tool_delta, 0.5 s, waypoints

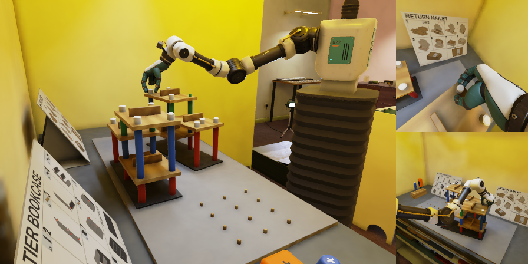R -208 173 1197, -5 96 -28, -92 7 39, 30, tips 15 24 124, 24 70 126, 6 67 125, -10 40 66, -22 39 60. Base. Camera 450, 0 30 96, 100 -1 0

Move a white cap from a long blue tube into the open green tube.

R502500499498491498501t500499500i500501500m500501500r500500500l500500500 B500500500
